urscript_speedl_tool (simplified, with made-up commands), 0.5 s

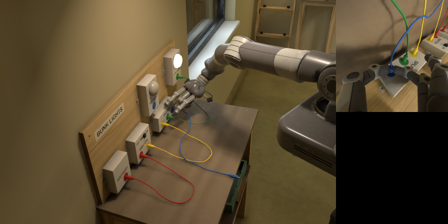R -19 915 1362, -68 64 -36, -26 -67 -69, 6, tips 0 -17 159, 30 94 176, 0 12 161, -30 94 176. Camera 976, -4 56 83, 100 7 0

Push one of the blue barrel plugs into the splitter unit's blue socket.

speedl(in_tool([-0.009, -0.001, 0.004, 0.00, 0.00, 0.00]), a=5)
rq_move(255)
set_thumb([0.000, 0.000, 0.000])
set_index([0.000, 0.000, 0.000])
set_middle([0.000, 0.000, 0.000])
set_ring([0.000, 0.000, 0.000])
